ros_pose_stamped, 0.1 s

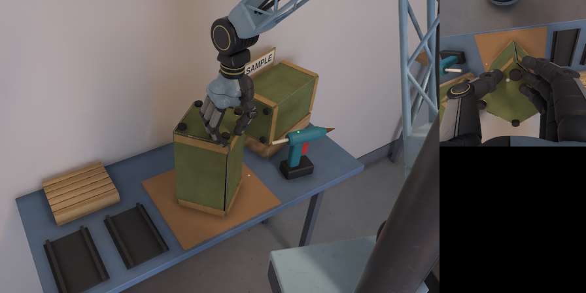R 566 233 323, 0 2 -100, -21 98 2, 36, tips 0 -30 176, 30 24 178, 0 29 177, -30 24 178. Base. Camera -243 426 986, 74 -16 -65, -19 -98 3
pose: {position: {x: 0.5661, y: 0.2334, z: 0.3233}, orientation: {x: 0.104, y: -0.995, z: -0.009, w: 0.001}}
gripper: {position: 0.0362}
thumb: {thumb_x: 0.0000, thumb_y: -0.0302, thumb_z: 0.1756}
index: {index_x: 0.0303, index_y: 0.0243, index_z: 0.1776}
middle: {middle_x: 0.0000, middle_y: 0.0293, middle_z: 0.1772}
ring: {ring_x: -0.0303, ring_y: 0.0244, ring_z: 0.1776}
base: {forward: 0.0000, left: 0.0000, turn_left: 0.000}

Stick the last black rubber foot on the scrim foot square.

pose: {position: {x: 0.5663, y: 0.2330, z: 0.3213}, orientation: {x: 0.103, y: -0.995, z: -0.007, w: 0.001}}
gripper: {position: 0.0379}
thumb: {thumb_x: 0.0000, thumb_y: -0.0282, thumb_z: 0.1756}
index: {index_x: 0.0303, index_y: 0.0248, index_z: 0.1778}
middle: {middle_x: 0.0000, middle_y: 0.0327, middle_z: 0.1793}
ring: {ring_x: -0.0303, ring_y: 0.0247, ring_z: 0.1776}
base: {forward: -0.0001, left: 0.0000, turn_left: 0.000}
